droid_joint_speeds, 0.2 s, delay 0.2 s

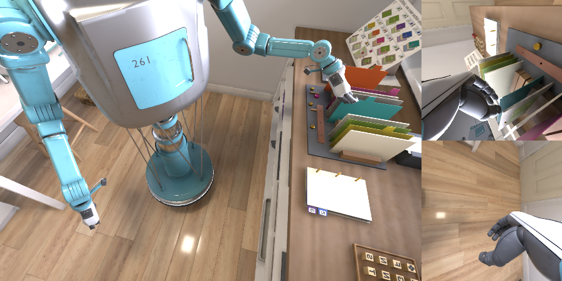R joints -23 18 7 80 2 -48 7, 144 -444 619, -51 -21 -84, 86 -24 -46, 40, tips 15 19 125, 21 74 125, 4 75 126. L joints -2 31 32 90 49 -43 -95, 447 617 920, 46 70 -55, -79 60 11, 12, tips 15 -34 124, 21 -60 125, 5 -60 125. Torso joints 381. Base. Camera 587 -153 1464, -45 32 -84, 58 82 0

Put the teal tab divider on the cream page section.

[0.00, 0.00, 0.00, 0.00, 0.00, 0.00, 0.00, 0.58, 0.000, 0.000, 0.000, 0.000, 0.000, 0.000, 0.000, 0.000, 0.000, 0.01, -0.03, -0.07, -0.15, 0.08, 0.15, -0.13, 0.88, 0.000, 0.000, 0.000, 0.000, 0.000, 0.000, 0.000, 0.000, 0.000, 0.000, 0.000, 0.000, 0.00]
